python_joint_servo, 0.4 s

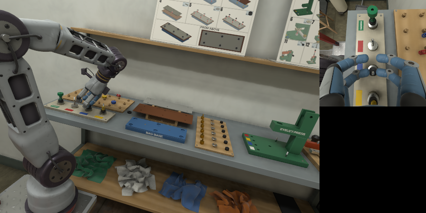R joints 21 -19 126 28 86 -27, 542 29 31, -1 50 -86, 100 1 0, 14, tips 18 -16 131, 18 15 130, -18 15 130, -18 -15 130. Torso joints 52. Base. Camera -172 -417 379, 92 14 -36, 21 -97 15
arm.servo_j([0.371, -0.335, 2.194, 0.489, 1.505, -0.468])
arm.gripper.move(0.014)
arm.move_thumb(0.018, -0.016, 0.131)
arm.move_index(0.018, 0.015, 0.130)
arm.move_middle(-0.018, 0.015, 0.130)
arm.move_ring(-0.018, -0.015, 0.130)
torso.move(0.052)
base.move(0.000, 0.000, 0.000)

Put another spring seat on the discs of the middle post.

arm.servo_j([0.396, -0.314, 2.144, 0.475, 1.536, -0.472])
arm.gripper.move(0.024)
arm.move_thumb(0.018, -0.020, 0.130)
arm.move_index(0.018, 0.021, 0.130)
arm.move_middle(-0.018, 0.011, 0.124)
arm.move_ring(-0.018, -0.012, 0.124)
